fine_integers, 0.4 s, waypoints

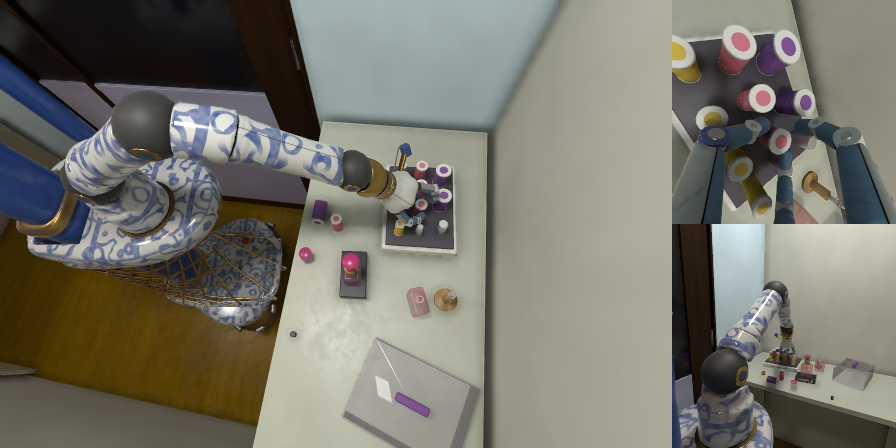R 764 1 101, 62 9 -78, 51 -80 32, 35, tips 0 -27 147, 19 11 145, -24 15 146. Base. Camera 644 -327 831, -11 35 -93, 99 3 -10
76384,99,10099,26892,9370,9789,3528,0,-2664,14666,1933,1138,14531,-2361,1477,14644,0,0,0

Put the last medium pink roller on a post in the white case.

76196,98,11564,26893,9369,9789,4371,0,-3057,14667,2604,1495,14681,-2630,1515,14644,24,0,-1
